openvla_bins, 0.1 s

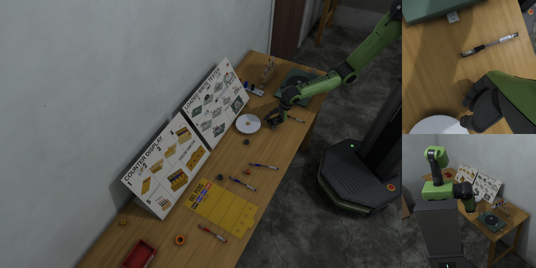R 361 -76 1563, -75 40 53, 66 44 61, 16, tips 15 31 125, 24 62 125, 6 62 125, -10 40 66. Base. Camera 1294, -11 -59 -80

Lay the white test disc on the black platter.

125 129 130 128 128 128 43 128 128 128 128 128 128 128 128 128 128 128 128 128 128 128
